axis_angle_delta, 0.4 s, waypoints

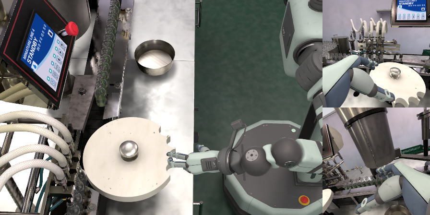R 531 -128 370, 25 90 -36, 96 -28 -2, 81, tips 13 -10 103, 18 89 104, 3 90 105, -11 90 102. L 451 492 328, 45 -64 -62, -87 -48 -13, 73, tips 13 3 105, 20 -82 106, 5 -82 105, -8 -34 55. Camera 457 1145 1358, 5 -61 -79, -100 -5 -2

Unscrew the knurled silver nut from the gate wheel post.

right position: 0.1 0.0 0.0; rotation: 0.86 -0.33 0.38 0.1
left position: 14.8 -2.9 -5.5; rotation: -0.09 0.44 -0.89 17.3; gripper: 7.3; thumb: 0.0 0.1 0.0; index: 0.0 -0.2 -0.1; middle: 0.0 -0.1 0.0; ring: 0.1 0.0 0.0
